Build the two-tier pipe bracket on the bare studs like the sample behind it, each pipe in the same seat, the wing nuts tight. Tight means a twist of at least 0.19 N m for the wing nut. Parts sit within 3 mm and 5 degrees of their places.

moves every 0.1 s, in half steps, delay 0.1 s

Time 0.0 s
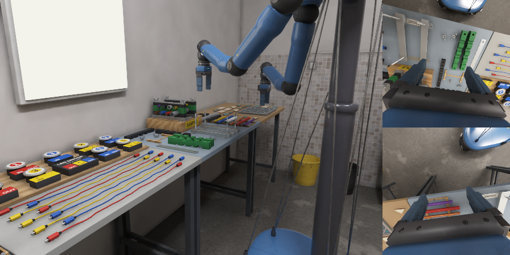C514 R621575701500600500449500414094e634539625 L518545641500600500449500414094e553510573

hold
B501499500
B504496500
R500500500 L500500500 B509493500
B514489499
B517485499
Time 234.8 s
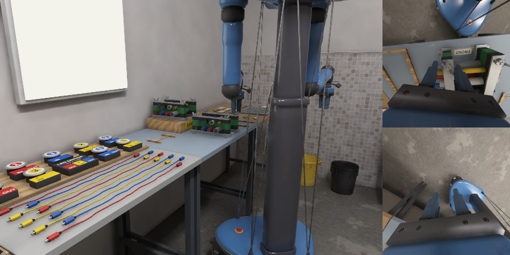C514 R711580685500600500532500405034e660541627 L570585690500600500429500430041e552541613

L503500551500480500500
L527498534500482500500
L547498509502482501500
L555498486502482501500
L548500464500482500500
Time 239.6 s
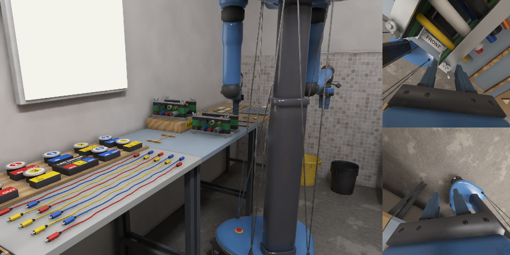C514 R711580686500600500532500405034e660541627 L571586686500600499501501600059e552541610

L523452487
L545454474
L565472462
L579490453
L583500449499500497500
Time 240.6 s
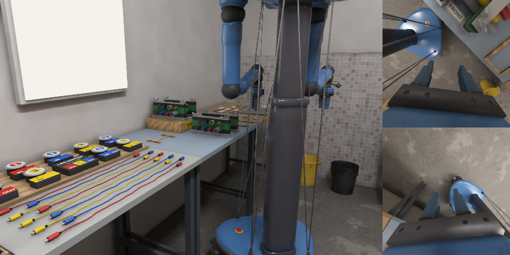C514 R711580685500600500532500405034e660541627 L599578670500600500501500600060e551541609

hold
hold
hold
hold
hold
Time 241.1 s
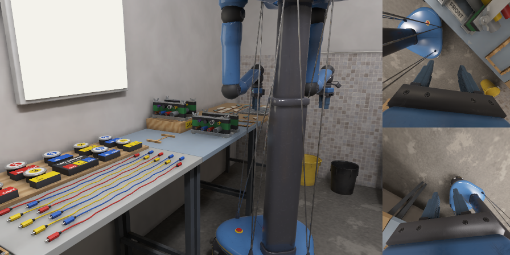C514 R711580685500600500532500405034e660541627 L599578670501600500501500600060e551541609

hold
hold
hold
hold
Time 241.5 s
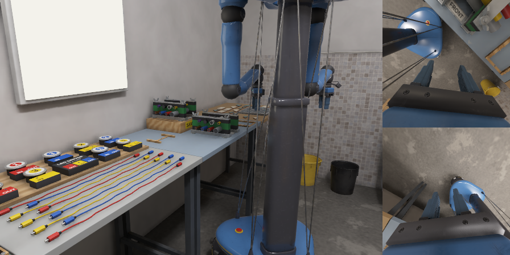C514 R711580686500600500532500405034e660541627 L599578670501600500501500600060e551541609

hold
hold
L500500500
done
